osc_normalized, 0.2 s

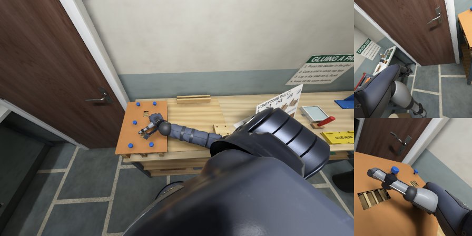R 536 -177 87, 31 -2 -95, 95 -7 31, 8, tips 123 19 41, 21 41 64, 6 41 63, -10 38 59, -21 38 54. L 377 420 300, 0 0 -100, -100 0 0, 96, tips 15 12 123, 21 -106 124, 4 -106 125, -13 -107 122, -28 -104 102. Base. Head -38 55. Camera 103 -44 767, 45 -35 -82, -61 -79 0

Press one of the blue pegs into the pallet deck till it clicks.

[-0.003, 0.004, -0.034, -0.005, 0.000, -0.001, 0.86, 0.000, 0.000, 0.000, 0.000, 0.000, 0.000, -0.006, -0.009, 0.012, 0.000, 0.000, 0.000, 0.000, 0.000, 0.000, 0.000, 0.000, 0.000, 0.000, 0.000, 0.000, -1.00, 0.000, 0.000, 0.000, 0.000, 0.000, 0.000, 0.000, 0.000, 0.000, 0.000, 0.000, 0.000, 0.000, 0.000, 0.000, 0.000, 0.000, 0.000, 0.000, 0.000]
